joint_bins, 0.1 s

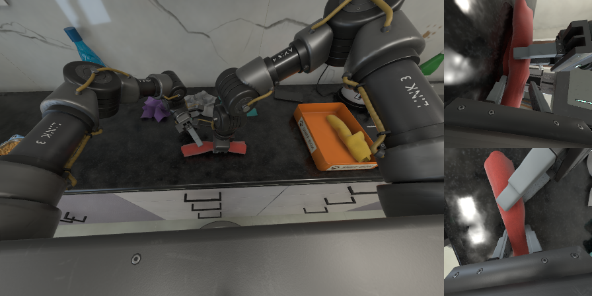R joints 108 3 -116 115 -53 -9 108, 456 3 36, 20 20 -96, 98 0 20, 29. L joints 89 8 -122 59 -68 82 68, 463 63 44, -77 -50 -40, -46 0 89, 46. Torso joints 687. Base. Head -3 56. Camera 121 -4 521, 56 -3 -83, -5 -100 0

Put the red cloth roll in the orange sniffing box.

128 128 128 128 128 128 128 59 131 129 125 127 130 129 126 108 128 128 128 128 128 128
